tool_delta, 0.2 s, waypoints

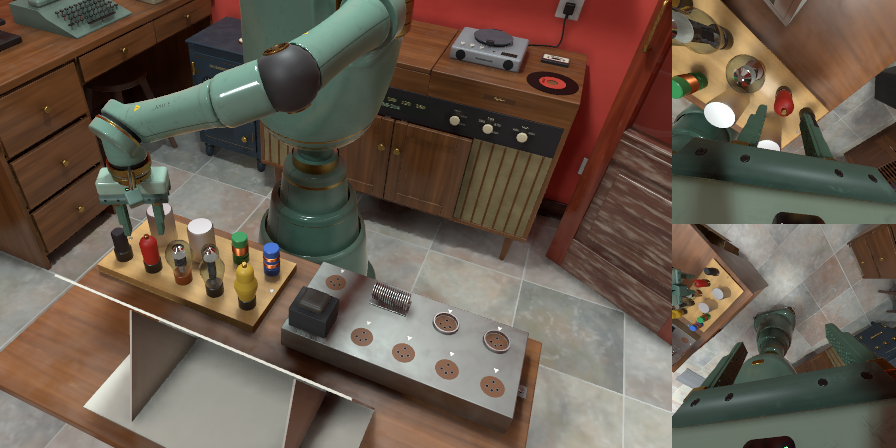R -433 304 1074, 0 100 0, -65 0 76, 110. L -315 662 727, -1 100 0, -99 -1 -12, 47. Base. Camera 768, 4 66 75, 100 -6 0

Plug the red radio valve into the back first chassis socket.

R500500500 L500499523
